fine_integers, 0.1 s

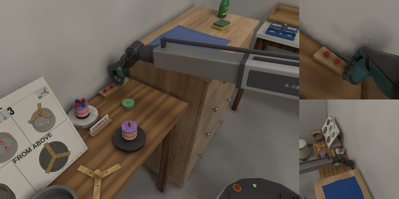R 915 -154 831, 0 0 -100, 94 -34 0, 13, tips 15 25 122, 15 70 123, 7 36 87, -9 32 78, -18 32 70. Base. Camera 486 648 1495, 23 -72 -65, -94 -33 3
91535,-15415,83124,25680,18078,-91,1262,1523,2545,12195,1541,6986,12304,660,3628,8665,-883,3161,7827,-1798,3175,7026,0,0,0

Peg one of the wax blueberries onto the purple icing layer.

91530,-15408,83157,25684,18074,-83,1096,1517,2758,12194,1542,6792,12304,681,3668,8713,-888,3146,7749,-1746,3202,7098,6,16,-1
